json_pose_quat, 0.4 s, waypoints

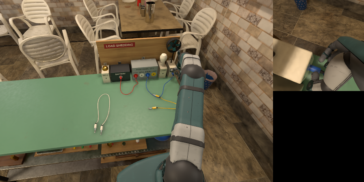R 727 -343 55, 51 40 -76, -18 -82 -55, 16, tips 17 24 106, 17 69 108, 7 43 72. Base. Head -15 49. Camera 16 152 769, 64 -17 -75, -26 -97 0
{"arm": {"position": [0.727, -0.343, 0.055], "rotation": [0.256, -0.924, 0.162, -0.233], "gripper": 0.016, "thumb": [0.017, 0.024, 0.106], "index": [0.017, 0.069, 0.108], "middle": [0.007, 0.043, 0.072]}, "base": [0.000, 0.000, 0.000], "head": [-0.263, 0.848]}

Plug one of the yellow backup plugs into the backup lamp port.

{"arm": {"position": [0.672, -0.325, 0.091], "rotation": [0.244, -0.939, 0.109, -0.217], "thumb": [0.017, 0.025, 0.106], "index": [0.017, 0.068, 0.107], "middle": [0.007, 0.043, 0.074]}}
